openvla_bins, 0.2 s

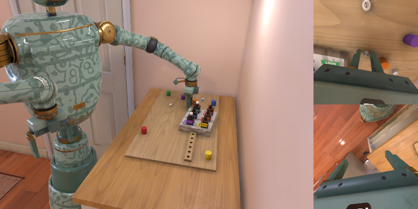R -348 141 821, 0 89 45, 66 -34 67, 110. L 187 0 1395, -1 89 46, 37 -42 83, 29. Base. Camera 1526, 0 -89 -45

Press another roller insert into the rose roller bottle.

128 128 128 128 128 128 255 128 128 129 128 128 128 1 128 128 128
